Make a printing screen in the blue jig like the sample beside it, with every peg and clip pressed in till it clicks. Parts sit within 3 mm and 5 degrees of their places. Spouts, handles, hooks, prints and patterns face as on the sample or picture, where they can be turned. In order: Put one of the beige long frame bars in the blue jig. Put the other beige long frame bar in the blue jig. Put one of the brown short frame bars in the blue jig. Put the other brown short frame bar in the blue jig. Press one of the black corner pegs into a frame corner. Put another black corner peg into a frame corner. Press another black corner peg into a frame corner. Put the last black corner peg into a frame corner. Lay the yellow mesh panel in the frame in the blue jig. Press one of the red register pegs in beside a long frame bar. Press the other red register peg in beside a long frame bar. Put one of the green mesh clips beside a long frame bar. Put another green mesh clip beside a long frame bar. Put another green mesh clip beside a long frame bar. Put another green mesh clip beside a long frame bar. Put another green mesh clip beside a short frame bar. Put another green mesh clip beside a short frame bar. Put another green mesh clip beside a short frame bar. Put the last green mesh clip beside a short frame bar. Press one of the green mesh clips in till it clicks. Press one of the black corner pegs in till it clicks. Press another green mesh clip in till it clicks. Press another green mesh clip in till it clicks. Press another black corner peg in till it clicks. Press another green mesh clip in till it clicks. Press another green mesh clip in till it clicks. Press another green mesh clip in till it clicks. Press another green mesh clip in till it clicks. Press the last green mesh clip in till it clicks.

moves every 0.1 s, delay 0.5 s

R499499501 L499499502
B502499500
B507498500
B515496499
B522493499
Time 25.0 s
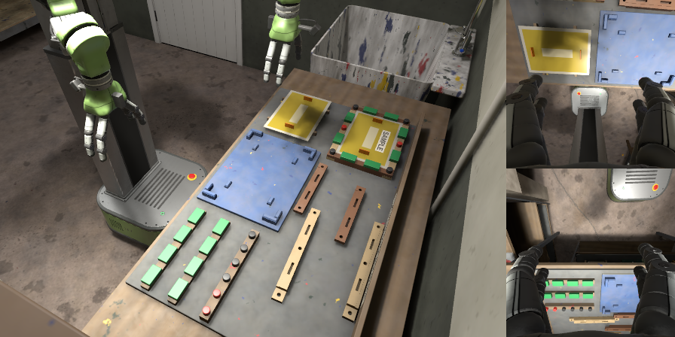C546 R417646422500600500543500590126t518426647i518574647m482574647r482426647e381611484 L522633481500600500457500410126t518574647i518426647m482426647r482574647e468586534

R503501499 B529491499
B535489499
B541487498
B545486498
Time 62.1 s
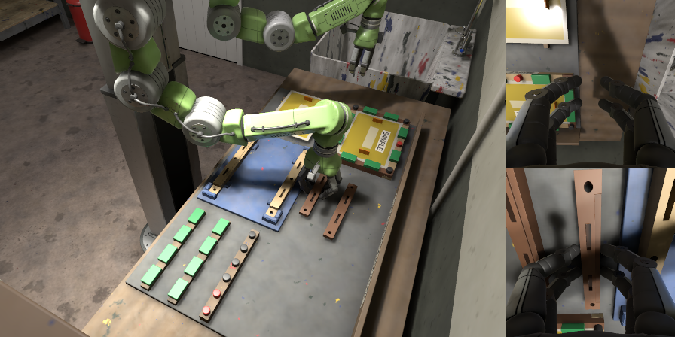C546 R547693420500600500412500547025t519479646i518520647m482521646r482479647e470642430 L592663528500600500545500589024t518520646i518480647m482480647r482520647e520628525

R498497499i500471486
R498491500m500473487
R499485500
R498478502500497500500
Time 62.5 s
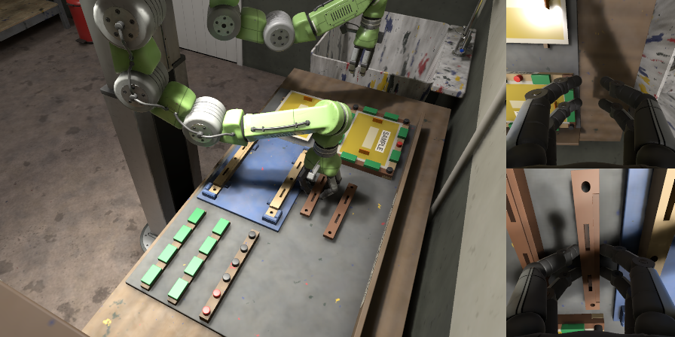C546 R547693420500600500412500547022t519480646i518518647m482519646r482481646e470642430 L592663528500600500545500589024t518520646i518480647m482480647r482520647e520628525

R496475506500493500500
R491479516500484500500
R484487526500473500500
R479494536500464500500
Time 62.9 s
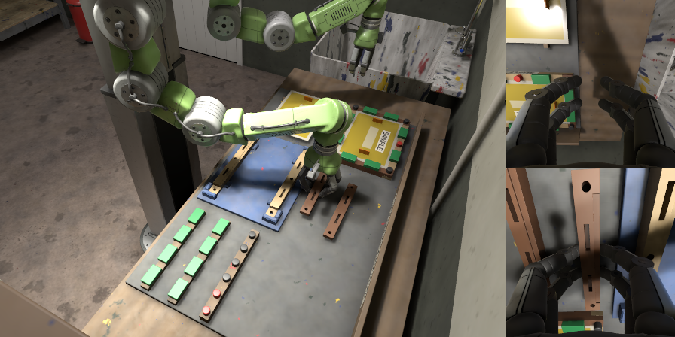C546 R546691420501600500412500547020t519481646i518517646m482518646r482482646e470641430 L592663528500600500545500589024t518520646i518480647m482480647r482520647e520628525

R477498542500458500500
R476500544500455501500
R475500544500455501500
R475500544500455500500
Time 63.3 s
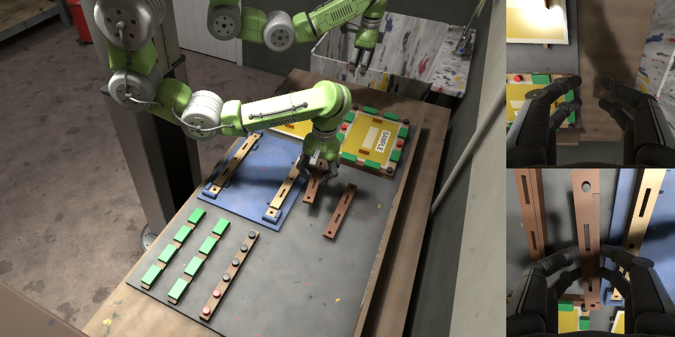C546 R544682424501600500405501531020t519481646i518517646m482518646r482482646e469638431 L592663528500600500545500589024t518520646i518480647m482480647r482520647e520628525

R476500543501456500500
R478501539501459501500
R481502533500466501500
R487503522501477500500
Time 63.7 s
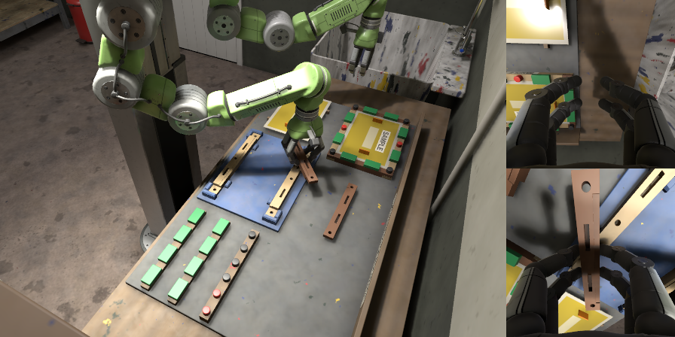C546 R536681440501600500403501477020t519481646i518517646m482518646r482482646e460637436 L592663529500600500545500589024t518520646i518480647m482480647r482520647e520628525

R493503511501488500500
R497502504
hold
hold
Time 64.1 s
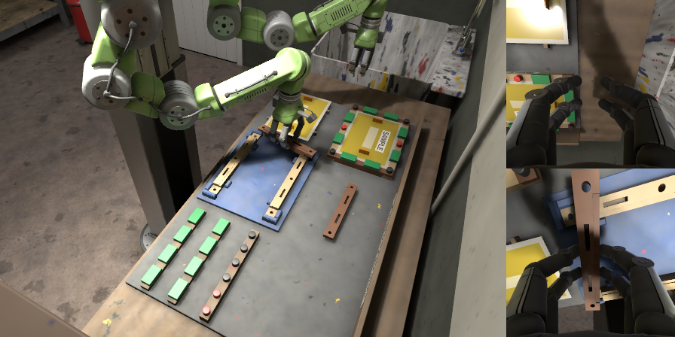C546 R526682458500600500436500423020t519481646i518517646m482518646r482482646e453635438 L592663529500600500545500589024t518520646i518480647m482480647r482520647e520628525

hold
R498504498501501500500
R497508497501502499500
R497508498
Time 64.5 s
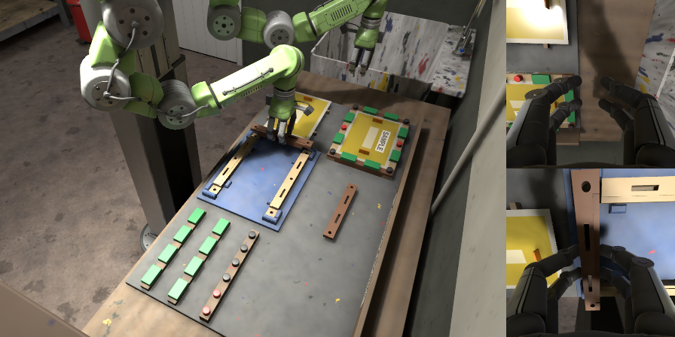C546 R522683465500600500455500411020t519481646i518517646m482518646r482482646e451635439 L592663528500600500545500589024t518520646i518480647m482480647r482520647e520628524

R498506499
R499505499
R500504500
R499504500
R498504500
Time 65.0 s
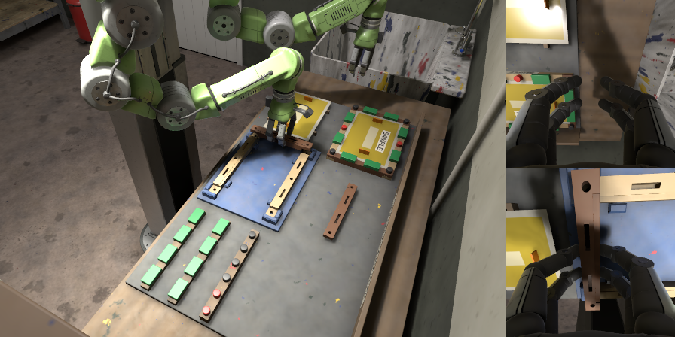C546 R522685464500600501454501411020t519481646i518517646m482518646r482482646e450636438 L592663529500600500545500589024t518520646i518480647m482480647r482520647e520628524

R499505499
R499505499
R499504499
R499504500
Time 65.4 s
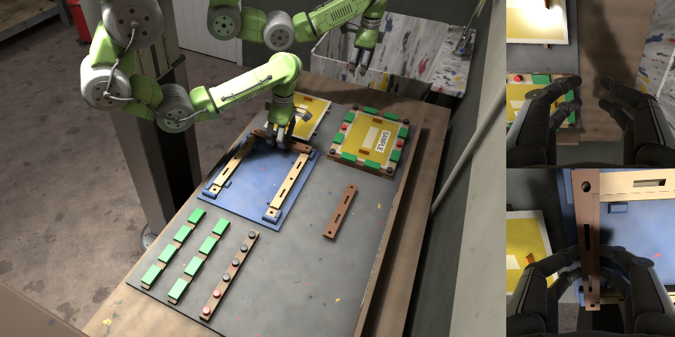C546 R522687464501600501453501412020t519481646i518517646m482518646r482482646e450638438 L592663528500600500545500589024t518520646i518480647m482480647r482520647e520628525

hold
hold
Rt500515494i500478491m500479491r500521491
R498500499t500505499i500492498m500493498r500508498
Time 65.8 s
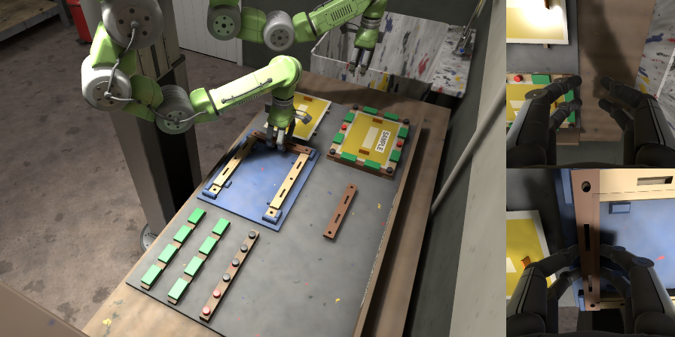C546 R522690464501600501453501412020t519481646i518517646m482518646r482482646e450639438 L592663529500600500545500589024t518520646i518480647m482480647r482520647e520628525

Rt500499500i500501500m500501500r500499500
Rt500499500i500501500m500501500r500499500
Rt500499500i500502500m500502500r500499500
R499500500t500498500i500502500m500502500r500499500
R499497500t500495500i500507500m500505500r500494500
R499494499t500494500m500505500r500494500
R500487498500501500500t500497500
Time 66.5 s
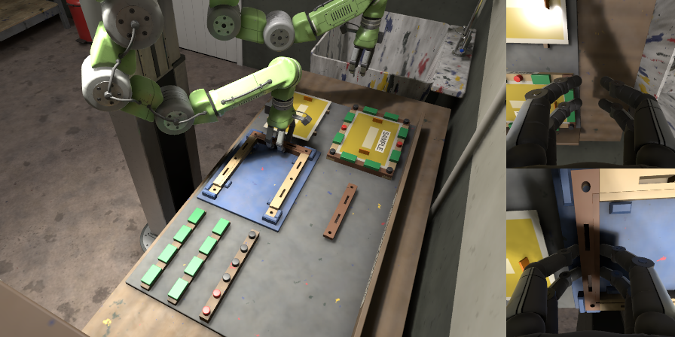C546 R522690464501600501453501412021t519480646i518518647m482519646r482481646e449639438 L592663528500600500545500589024t518520646i518480647m482480647r482520647e520628524

R502482495500504500500t500499500
R508483484500511500500
R515488473500519501500
R522493463500527501500
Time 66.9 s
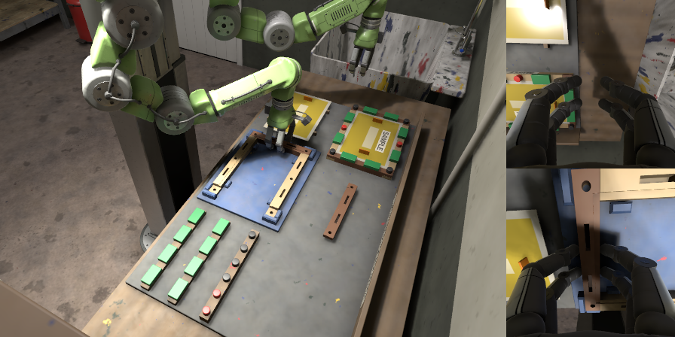C546 R522691464501600501453501412027t519478646i518521647m482521646r482479647e450639438 L592663529500600500545500589024t518520646i518480647m482480647r482520647e520628525

R526497457500531500500
R528499453500533500500
R528499453499534500500
R527499453499534500500
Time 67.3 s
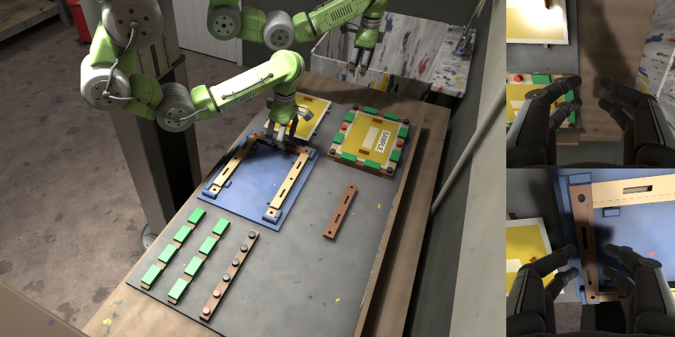C546 R523685462501600501449501414037t519474646i518526647m482526646r482474647e451636438 L592663529500600500545500589024t518520646i518480647m482480647r482520647e520628525

R527499454499534499500
R528499454499534499500
R528499453499533500500
R527500454499533500500
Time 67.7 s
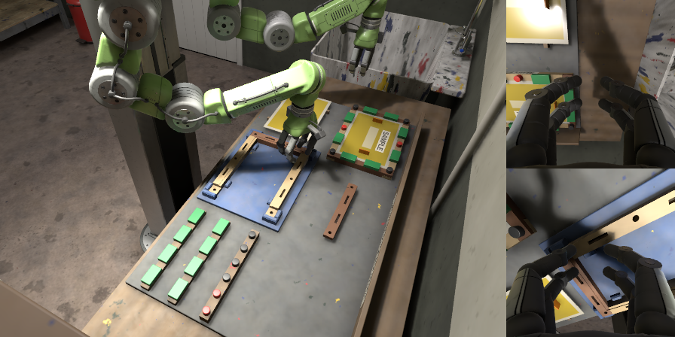C546 R535683444500600502416501446037t519474646i518526647m482526646r482474647e460636436 L592663528500600500545500589024t518520646i518480647m482480647r482520647e520628525

R526501456499531499500
R521504464499526499500
R514507474499519499500
R507509487499510499500
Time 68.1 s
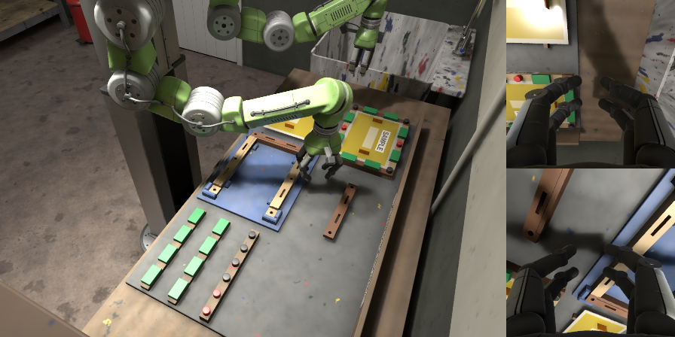C546 R546682426500600501401500488037t519474646i518526647m482526646r482474647e472635431 L592663528500600500545500589024t518520646i518480647m482480647r482520647e520628525

R502508496499504499500
R500504500
R499501500
hold
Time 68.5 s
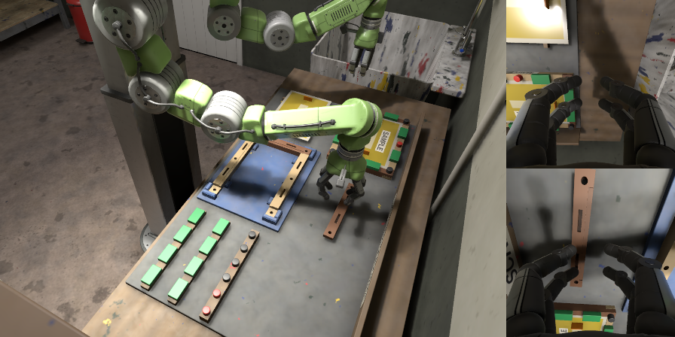C546 R557683407499600501406499534037t519474646i518526647m482526646r482474647e484633423 L592663528500600500545500589024t518520646i518480647m482480647r482520647e520628525

hold
R499502499t500505500i500494500m500496500r500505500
R498506499
R498510499t500505500m500496500r500505500
